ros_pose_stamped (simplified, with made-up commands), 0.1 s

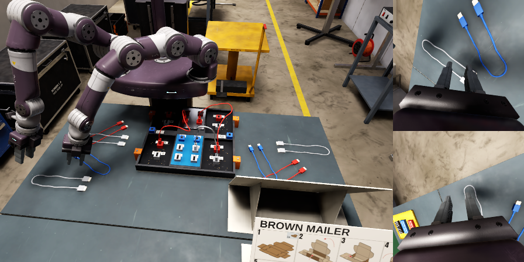R 459 -438 140, 25 -38 -89, -93 17 -33, 33. L 420 -279 87, 7 -38 -92, -27 88 -38, 32. Base. Camera 992 248 837, -72 -6 -69, -9 100 0
right_pose: {position: {x: 0.4590, y: -0.4382, z: 0.1403}, orientation: {x: 0.602, y: -0.763, z: 0.232, w: 0.021}}
right_gripper: {position: 0.0328}
left_pose: {position: {x: 0.4200, y: -0.2794, z: 0.0873}, orientation: {x: -0.143, y: 0.970, z: -0.197, w: 0.009}}
left_gripper: {position: 0.0317}
base: {forward: 0.0000, left: 0.0000, turn_left: 0.000}

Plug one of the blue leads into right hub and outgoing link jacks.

right_pose: {position: {x: 0.4566, y: -0.4374, z: 0.1278}, orientation: {x: 0.603, y: -0.754, z: 0.253, w: 0.066}}
left_pose: {position: {x: 0.3885, y: -0.2868, z: 0.0719}, orientation: {x: -0.242, y: 0.942, z: -0.207, w: -0.101}}
base: {forward: 0.0000, left: -0.0001, turn_left: 0.000}
